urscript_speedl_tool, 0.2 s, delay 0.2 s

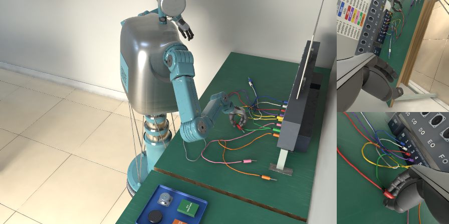R 316 1090 1261, 7 100 -4, 96 -6 28, 17, tips 15 30 124, 21 64 125, 4 61 123. L 86 911 1948, 25 94 23, -67 0 74, 24, tips 15 -27 124, 21 -66 125, 4 -66 125. Base. Camera 1114, -3 62 79, 100 4 0

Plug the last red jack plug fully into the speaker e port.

speedl(in_tool([0.000, 0.000, 0.000, 0.00, 0.00, 0.00]), a=5) # right
rq_move(204) # right
set_thumb([0.000, 0.000, 0.000]) # right
set_index([0.000, 0.000, 0.000]) # right
set_middle([-0.002, 0.013, 0.014]) # right
speedl(in_tool([0.000, 0.000, 0.000, 0.00, 0.00, 0.00]), a=5) # left
rq_move(190) # left
set_thumb([0.000, 0.000, 0.000]) # left
set_index([0.000, 0.000, 0.000]) # left
set_middle([0.000, 0.000, 0.000]) # left
set_base([0.000, 0.000, 0.00])
